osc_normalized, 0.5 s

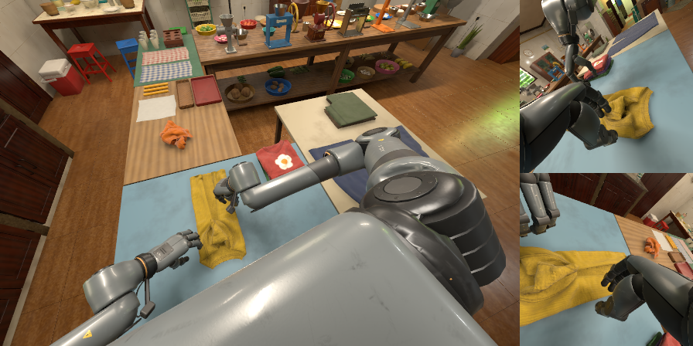R 408 -58 124, -12 -11 -99, 80 58 -16, 30, tips 17 24 124, 26 70 125, 6 70 125, -15 70 121. L 303 124 115, 4 -15 -99, -43 89 -16, 35, tips 16 -21 123, 26 -73 124, 6 -73 125, -15 -73 121. Base. Camera 113 -32 735, 49 -25 -83, -46 -89 0

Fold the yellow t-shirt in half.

[-0.546, 0.111, -0.152, 0.069, -0.129, -0.319, 0.31, -0.001, -0.007, 0.000, 0.001, 0.006, 0.000, 0.000, 0.010, 0.000, -0.001, 0.007, 0.000, -0.091, -0.022, -0.118, 0.123, 0.080, 0.502, 0.24, 0.000, 0.006, 0.000, 0.001, -0.007, 0.000, 0.000, 0.000, 0.000, 0.000, 0.000, 0.000, 0.000, 0.000, 0.000]
